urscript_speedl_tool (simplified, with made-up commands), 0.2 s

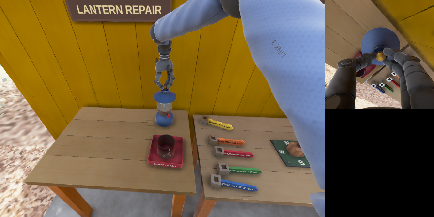R 10 484 828, 0 100 0, 82 0 58, 16, tips 0 -20 176, 15 18 178, -15 19 178. Camera 800, 0 63 78, 100 0 0

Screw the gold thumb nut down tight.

speedl(in_tool([0.008, -0.002, 0.005, 0.00, 0.00, 1.65]), a=5)
rq_move(253)
set_thumb([0.000, 0.000, 0.000])
set_index([0.000, 0.000, 0.000])
set_middle([0.000, -0.006, -0.002])
